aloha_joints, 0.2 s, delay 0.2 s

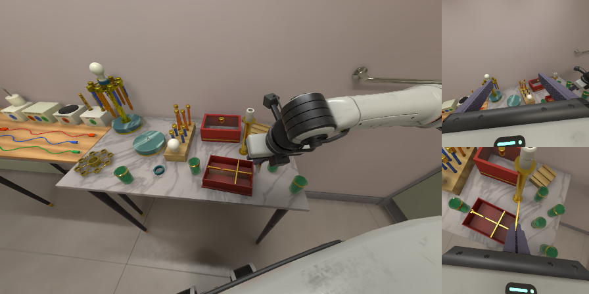R joints 96 59 -92 142 -111 91 93, 394 -223 113, 42 -8 -90, -18 -98 1, 2. L joints 61 59 14 131 -86 92 25, 391 246 480, 81 -53 -25, -55 -83 -2, 128. Torso joints 266. Base. Head -17 46. Camera 147 -24 477, 67 -21 -72, -30 -96 0
[1.068, 1.036, 0.241, 2.284, -1.496, 1.603, 0.434, 1.00, 1.673, 1.027, -1.608, 2.470, -1.941, 1.591, 1.622, 0.01, 0.266, 0.000, 0.000, 0.000, -0.301, 0.800]

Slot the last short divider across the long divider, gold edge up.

[1.067, 1.036, 0.242, 2.284, -1.495, 1.602, 0.433, 1.00, 1.657, 0.562, -1.621, 2.226, -1.889, 1.731, 2.065, 0.00, 0.266, 0.000, 0.000, 0.000, -0.300, 0.799]
